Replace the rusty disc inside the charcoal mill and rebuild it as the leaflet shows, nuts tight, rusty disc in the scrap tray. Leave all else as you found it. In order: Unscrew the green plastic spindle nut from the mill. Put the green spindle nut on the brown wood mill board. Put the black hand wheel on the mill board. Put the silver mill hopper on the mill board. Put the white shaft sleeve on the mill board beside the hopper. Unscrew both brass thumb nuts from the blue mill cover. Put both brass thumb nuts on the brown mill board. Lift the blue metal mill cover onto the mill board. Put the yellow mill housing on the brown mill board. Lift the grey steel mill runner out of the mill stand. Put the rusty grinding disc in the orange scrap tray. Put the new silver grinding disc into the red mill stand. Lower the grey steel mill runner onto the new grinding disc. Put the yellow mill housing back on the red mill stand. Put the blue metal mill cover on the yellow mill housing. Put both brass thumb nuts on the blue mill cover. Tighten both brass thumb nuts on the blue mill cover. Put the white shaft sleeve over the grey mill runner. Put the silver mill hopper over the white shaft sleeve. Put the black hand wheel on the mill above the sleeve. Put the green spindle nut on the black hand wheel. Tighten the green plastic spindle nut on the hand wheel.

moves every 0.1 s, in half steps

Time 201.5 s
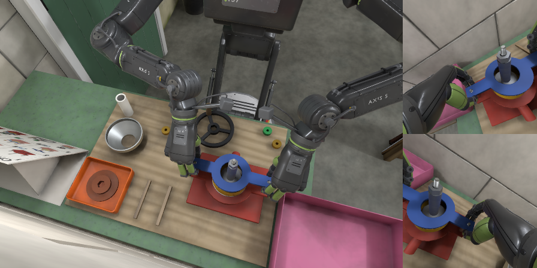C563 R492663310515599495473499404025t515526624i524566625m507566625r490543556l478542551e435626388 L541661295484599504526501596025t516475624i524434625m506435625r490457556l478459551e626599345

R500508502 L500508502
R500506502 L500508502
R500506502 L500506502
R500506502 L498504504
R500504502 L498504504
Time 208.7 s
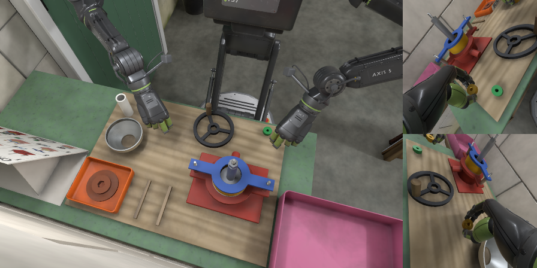C563 R465677351500600500552500415021t515527624i524563625m506563625r490541557l478541552e408620432 L558676335500600500569500572020t515470624i524434626m506437625r490459557l479459552e648605362

R513394487500490500500i498491498r500501499 L496398490500488498500e500456496
R523402469502488500500r500502499 L489402473500486500500r499498499
R538422448502482500500 L478416449500480500500
R551446426500476500500 L471440429500472500500
R558470412500474500500 L464464414500468500500e436476447
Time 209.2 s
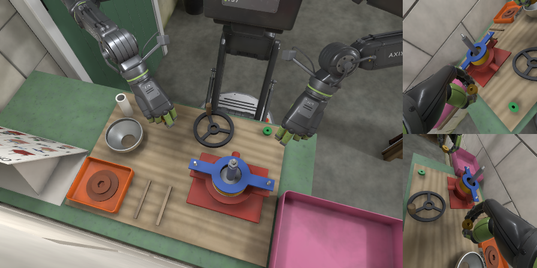C563 R473654339500600500564500423021t515527624i524563626m506563625r490543556l478542551e411615416 L554654325500600500555500583020t516470624i524434626m506437625r490457556l478459551e643595357

R562486409500476500500 L460484406500468500500
R562494413498478500500 L460492406500470500500
R560496417498480500500 L462496412498474500500
R551496428498484500500 L467496426498478500500
R538496446498486500500 L476498447498482500500e453496476
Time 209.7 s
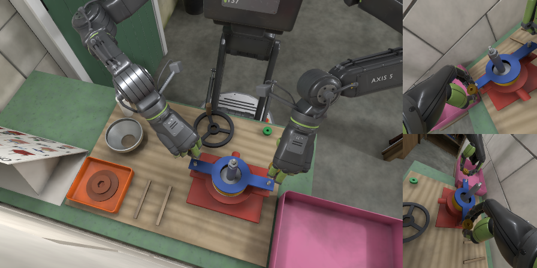C563 R489653316500600501578501438021t515527624i524563626m506563625r490543556l478542551e428616391 L544651300500600501532499595020t516470624i524434626m506437625r490457556l478459551e625593344

R526502465498490500500 L485504467498488500500
R515510481 L491510482498494500500
R506510492 L496510492
hold
hold
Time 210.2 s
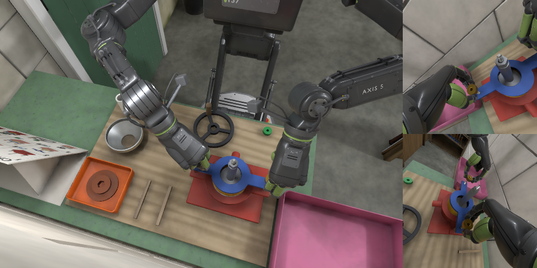C563 R493655310500600500581500441021t515527624i524563626m506563625r490543556l478542551e434617386 L542654295500600500527499596020t516470624i524434626m506437625r490457556l478459551e621594342

hold
L500498502
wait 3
R500500502 L500500504
R500506502 L500504506
R500508502 L502508506
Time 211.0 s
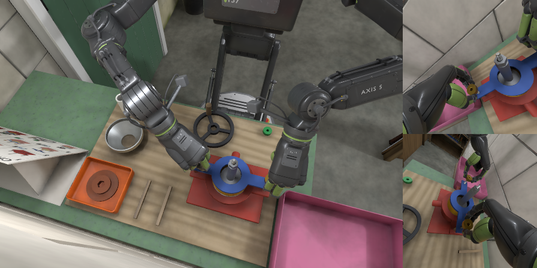C563 R493656310500600500581500441021t515527624i524563626m506563625r490543556l478542551e434617386 L542655295500600500527500596020t516470624i524434626m506437625r490457556l478459551e621594342

R500508502500502500500 L502508504500502500500
R500508500500516500500e496498504 L502508502500516500500
R500508502500530500500e490496508 L502508502500530500500
R500506504500536500500 L502508502500536500500
R500508504500536500500 L500508502500536500500
